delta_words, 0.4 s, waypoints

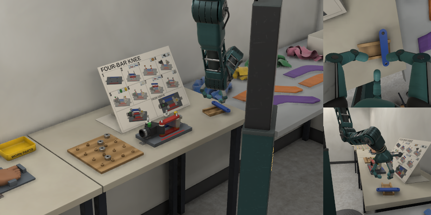R 245 981 2184, 4 98 21, 100 -2 -10, 46, tips 0 -31 136, 27 16 136, -27 16 136. Base. Camera 1052, 0 42 91, 100 1 0

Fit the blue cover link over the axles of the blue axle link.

R right 14 down 22 away 22 tipnear 11 cw 21 tipleft 5t500499501i500500500m499500500 B500500500
